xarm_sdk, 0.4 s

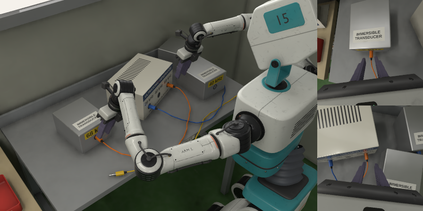R 557 -34 981, 29 4 -96, -1 -100 -5, 34. L 515 464 950, 32 23 -92, 17 -97 -19, 34. Base. Camera -346 981 1919, 55 -53 -64, -69 -72 0
right.set_servo_cartesian([557.0, -33.9, 980.9, -177.2, -16.8, -1.3])
right.set_gripper_position(224)
left.set_servo_cartesian([515.2, 463.5, 949.9, -168.5, -20.2, 5.7])
left.set_gripper_position(227)
base.move(0.0, 0.0, 0.0)

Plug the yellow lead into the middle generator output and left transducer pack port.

right.set_servo_cartesian([516.7, -59.8, 999.8, -178.5, -17.0, -18.5])
right.set_gripper_position(244)
left.set_servo_cartesian([493.0, 465.4, 961.4, -170.4, -21.6, 16.3])
left.set_gripper_position(254)
base.move(0.1, 0.0, 0.0)
